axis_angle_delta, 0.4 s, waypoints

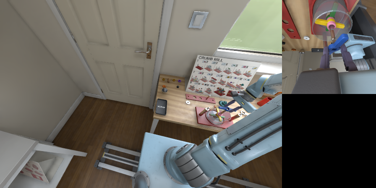R 408 -249 153, -21 40 -89, -88 -47 0, 27. Base. Camera 12 201 660, 58 14 -80, 23 -97 0

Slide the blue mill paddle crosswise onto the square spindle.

position: 0.0 0.0 -3.3; gripper: 0.0
